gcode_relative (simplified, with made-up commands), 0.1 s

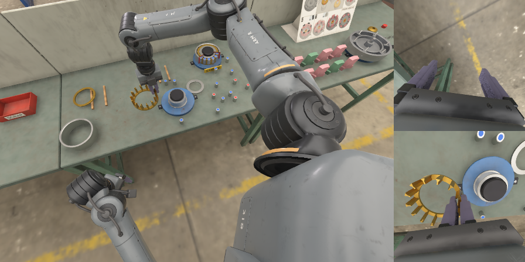R 511 -490 129, 0 0 -100, -77 -63 0, 11. L 463 -35 85, 0 0 -100, 0 100 0, 94. Base. Head -73 64. Camera 178 -59 740, 13 -42 -90, -96 -29 0

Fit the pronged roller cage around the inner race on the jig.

T1 G91 G1 X-18.0 Y-11.1 Z0.9 A0.2 B0.0 C-0.7 S0.5
